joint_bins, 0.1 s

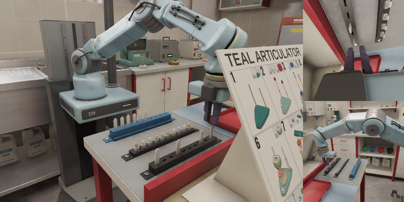R joints -21 58 -34 60 6 83 57, 718 77 75, -1 0 -100, -100 1 1, 14. Torso joints 531. Base. Camera 997 -347 283, -75 58 -32, 61 79 1

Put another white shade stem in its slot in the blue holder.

128 128 128 128 128 128 128 50 128 128 128 128
